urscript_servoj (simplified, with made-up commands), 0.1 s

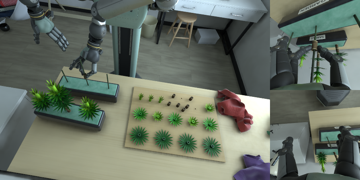R joints 154 62 -133 135 -83 30 64, 371 -320 252, 0 0 -100, 0 100 0, 126, tips 0 -75 145, 23 74 147, 0 74 147, -23 74 147. L joints 123 -1 -113 116 -54 -13 93, 476 -118 178, 48 -25 -84, 43 90 -3, 11, tips 0 13 145, 23 -79 145, 0 -15 146, -23 -79 145. Torso joints 694. Base. Camera 936 159 805, -55 -1 -84, -14 99 8
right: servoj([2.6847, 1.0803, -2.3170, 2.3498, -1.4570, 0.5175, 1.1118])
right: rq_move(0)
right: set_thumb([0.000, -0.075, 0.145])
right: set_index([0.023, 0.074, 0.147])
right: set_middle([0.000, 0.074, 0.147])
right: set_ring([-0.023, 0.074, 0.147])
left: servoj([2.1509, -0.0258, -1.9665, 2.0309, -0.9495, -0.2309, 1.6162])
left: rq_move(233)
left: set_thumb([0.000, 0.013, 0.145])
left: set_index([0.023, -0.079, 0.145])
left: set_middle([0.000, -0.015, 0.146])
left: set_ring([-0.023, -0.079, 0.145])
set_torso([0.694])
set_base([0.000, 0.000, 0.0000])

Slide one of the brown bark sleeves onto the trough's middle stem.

left: servoj([2.0908, -0.0505, -2.0070, 2.0168, -0.9330, -0.2970, 1.6075])
left: rq_move(255)
left: set_thumb([0.000, 0.006, 0.141])
left: set_index([0.023, -0.078, 0.145])
left: set_middle([0.000, -0.003, 0.141])
left: set_ring([-0.023, -0.078, 0.145])
